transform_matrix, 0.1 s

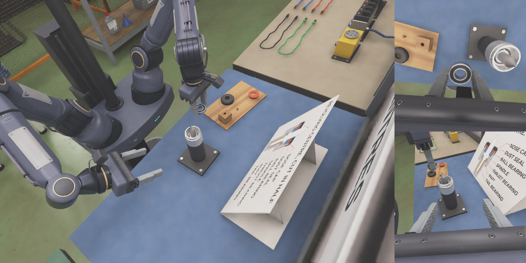R 467 -184 244, 24 86 -45, 96 -27 0, 80. L 432 88 198, 0 0 -100, 0 -100 0, 41. Base. Camera 850 -328 832, -45 41 -79, 79 60 -14
right matrix: 0.125 0.964 0.236 0.467 0.437 -0.267 0.859 -0.184 0.891 -0.004 -0.455 0.244; gripper: 0.080
left matrix: 1.000 0.004 -0.003 0.432 0.004 -1.000 0.004 0.088 -0.003 -0.004 -1.000 0.198; gripper: 0.041
base: 0.000 0.000 0.000

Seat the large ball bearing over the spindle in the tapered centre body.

right matrix: 0.124 0.964 0.235 0.467 0.437 -0.266 0.859 -0.184 0.891 -0.004 -0.454 0.245
left matrix: 1.000 0.003 0.001 0.447 0.003 -1.000 0.002 0.045 0.001 -0.002 -1.000 0.226; gripper: 0.033
